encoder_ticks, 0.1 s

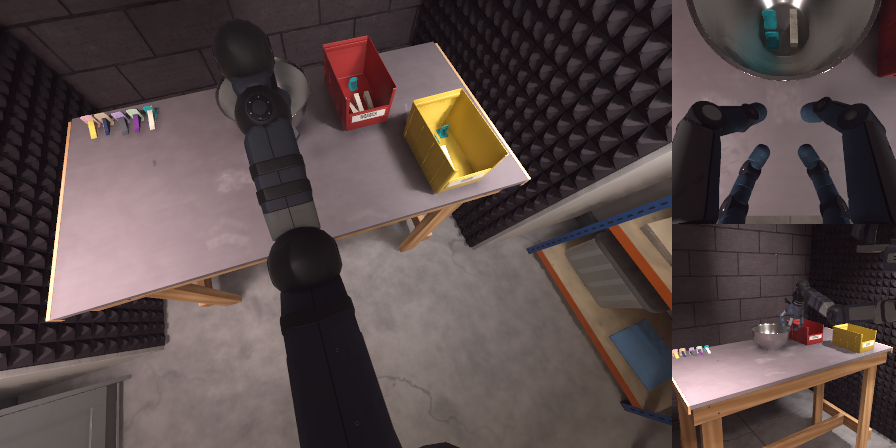R joints 0 69 51 -1 -95 136, 681 4 178, 41 0 -91, -64 -71 -29, 50, tips 0 -34 147, 33 0 147, 0 33 146, -33 0 147. Torso joints 529. Base. Camera 254 -16 613, 35 -11 -93, -29 -96 0
2045,2828,2629,2039,964,3594,50,0,-34,147,33,0,147,0,33,146,-33,0,147,529,0,0,2048

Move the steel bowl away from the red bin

2045,2786,2674,2028,1025,3599,51,0,-33,147,33,0,147,0,33,146,-33,0,147,529,0,0,2048
